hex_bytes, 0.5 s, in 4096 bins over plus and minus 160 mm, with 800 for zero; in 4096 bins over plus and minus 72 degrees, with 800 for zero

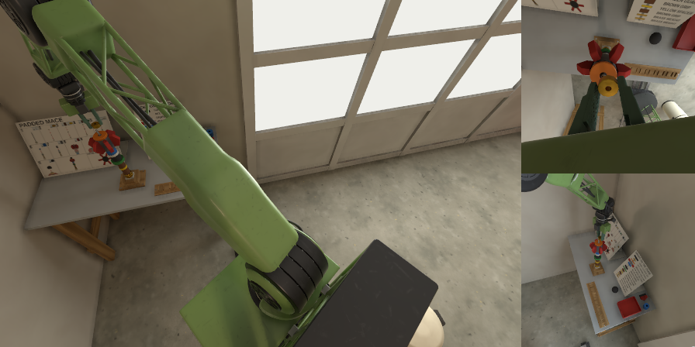R -682 680 759, 0 100 0, 82 -1 57, 30. Base. Camera 1066, 0 80 60, 100 0 0

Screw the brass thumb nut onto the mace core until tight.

7DE79F806800800800CC1800800800
